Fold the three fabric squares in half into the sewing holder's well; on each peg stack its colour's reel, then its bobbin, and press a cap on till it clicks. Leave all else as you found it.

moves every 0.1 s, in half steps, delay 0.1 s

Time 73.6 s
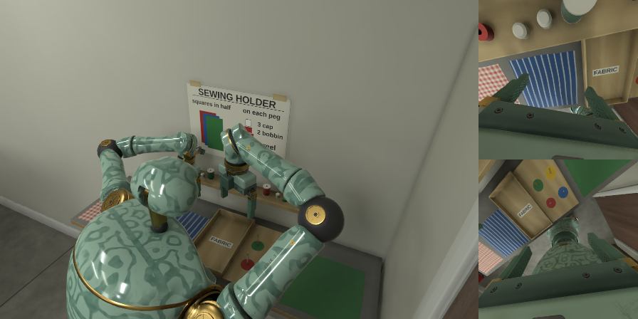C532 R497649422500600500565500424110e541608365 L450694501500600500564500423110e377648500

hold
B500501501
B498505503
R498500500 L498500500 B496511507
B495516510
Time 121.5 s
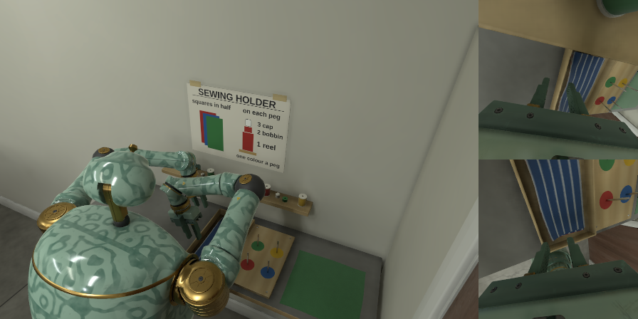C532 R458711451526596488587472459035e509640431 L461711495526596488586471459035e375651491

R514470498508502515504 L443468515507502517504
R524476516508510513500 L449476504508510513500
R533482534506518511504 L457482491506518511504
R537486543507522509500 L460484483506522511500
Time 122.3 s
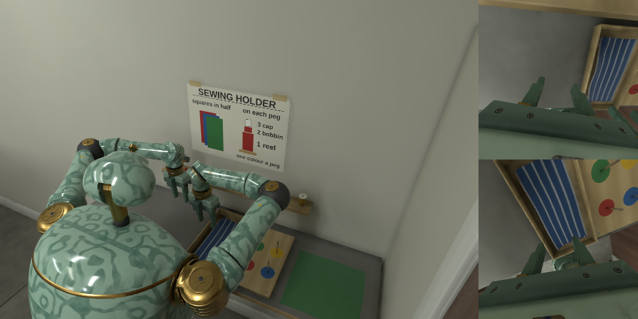C532 R470702461506600496580493440052e526639421 L441702494507600497579492440052e364641489

R527490531505516505504 L472490487503516507504
R520492524506512503500 L477490490503512507500
R515494517504510503500 L485492493503510505500
R509496508 L493496495
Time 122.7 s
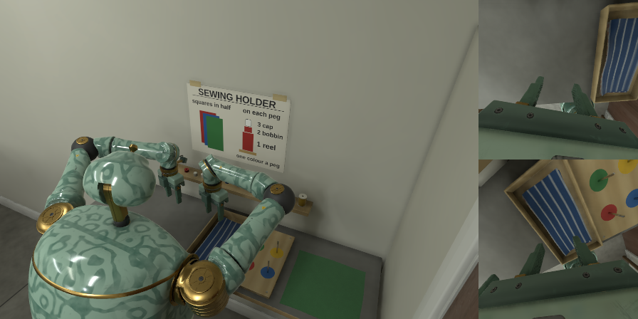C532 R476700469501600499572499430056e529640419 L434700492501600499572499430056e361639488

R502498502
hold
hold
B500500499
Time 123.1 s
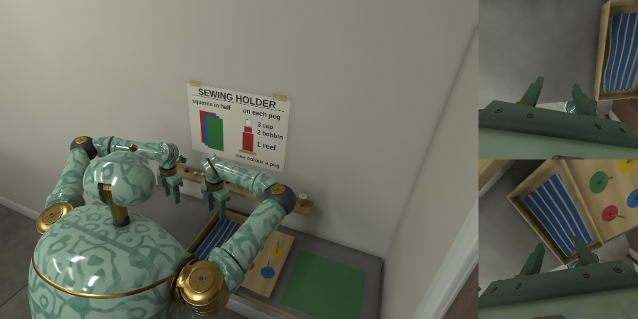C532 R477699470500600499570499429056e529640419 L433699491500600500570500428056e360639488

B501499494
B502498483
B503497471
B505497459
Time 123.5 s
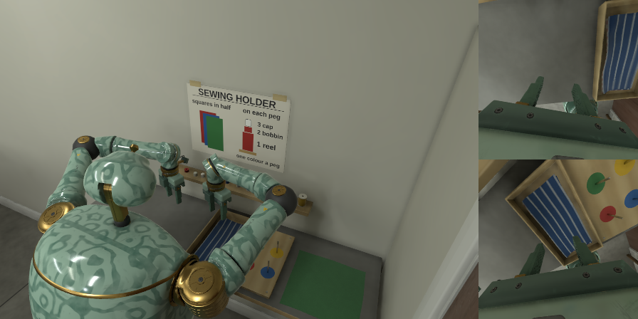C532 R480699469501600499568499427056e531640417 L437699491501600500568500427056e364639490

B506496448
B507495439
B508494432
L500498498 B509494427
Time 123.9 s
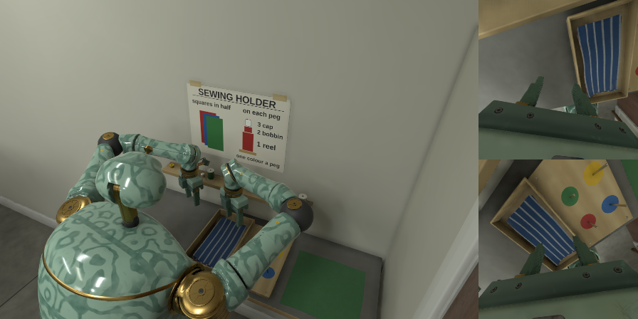C532 R497699459500600499557499418056e540640400 L458699488500600500557500418056e385639497

B509493423
B509493422
B509493423
B509494426
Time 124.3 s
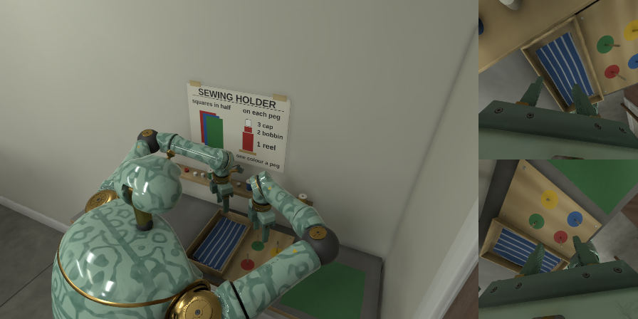C532 R521699440500600499537499407056e549640374 L489699477500600500537500407056e420639503

B508494431
B507495439
B506495447
B505496457
